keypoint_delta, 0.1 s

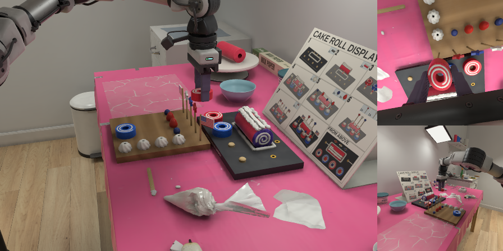R 29 363 883, 0 100 0, -26 0 97, 41. Base. Camera 1280, -1 46 89, 100 1 0

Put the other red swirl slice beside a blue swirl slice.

R546514477501500504503500495 B500500500
